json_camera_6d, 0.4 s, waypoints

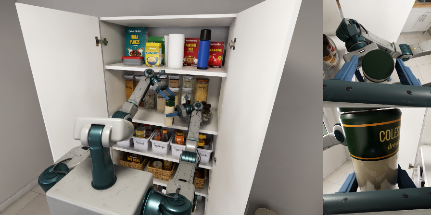R 36 38 1118, -99 17 -3, -9 -36 93, 63. L 57 -69 1083, 68 71 -17, -50 27 -82, 74. Camera 1903, 2 -94 -35
{"right": {"position": [0.036, 0.038, 1.118], "rotation": [-0.144, -0.918, -0.369, -0.091, -0.359, 0.929], "gripper": 0.063}, "left": {"position": [0.057, -0.069, 1.083], "rotation": [0.538, -0.647, -0.540, -0.497, 0.274, -0.823], "gripper": 0.074}}

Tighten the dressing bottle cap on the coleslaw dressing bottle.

{"right": {"position": [0.036, 0.038, 1.120], "rotation": [-0.145, -0.927, -0.347, -0.004, -0.350, 0.937], "gripper": 0.053}, "left": {"position": [0.057, -0.069, 1.083], "rotation": [0.557, -0.651, -0.516, -0.442, 0.294, -0.847], "gripper": 0.074}}
